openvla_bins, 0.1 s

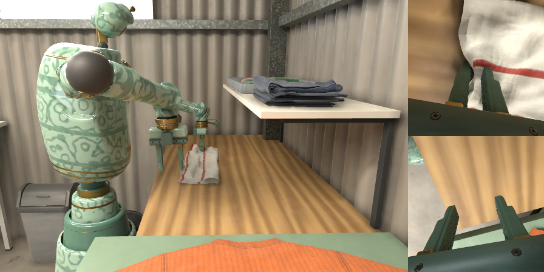R -101 92 943, 6 97 23, 100 -5 -3, 50. L -9 70 1671, 2 99 17, -2 17 -99, 16. Base. Camera 1229, 0 -97 -23

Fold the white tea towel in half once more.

128 128 128 128 128 128 115 128 128 127 127 128 128 31 128 128 128
